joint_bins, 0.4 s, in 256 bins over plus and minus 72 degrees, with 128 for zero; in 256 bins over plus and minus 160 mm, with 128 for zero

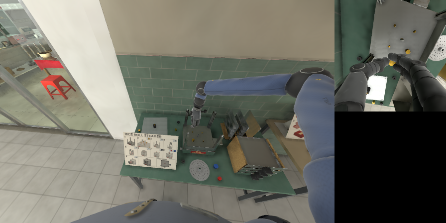R joints 89 32 -113 97 -67 -3 -37, 758 -163 210, -1 1 -100, -98 -19 1, 2, tips 0 -14 175, 15 3 176, -15 18 178. Torso joints 901. Base. Camera 140 1 978, 70 7 -72, 10 -100 0

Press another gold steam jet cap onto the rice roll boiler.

119 126 129 121 132 123 124 0 128 130 127 128 128 128 128 127 127 128 128 128 128
